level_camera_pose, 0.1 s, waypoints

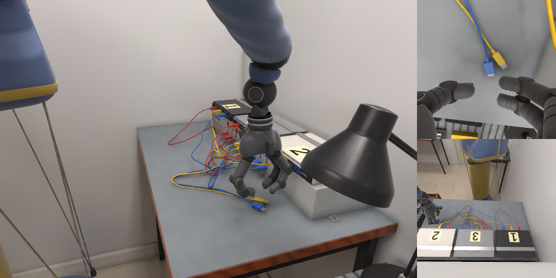R 132 400 639, 6 100 -5, 91 -3 41, 34, tips 0 -29 159, 15 27 160, -15 28 160. Camera 464, 0 36 93, 100 1 0
R533600410506600495591497541034t500500500i500500500m500500500

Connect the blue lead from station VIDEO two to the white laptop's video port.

R534605410506600495592496538034t500499502
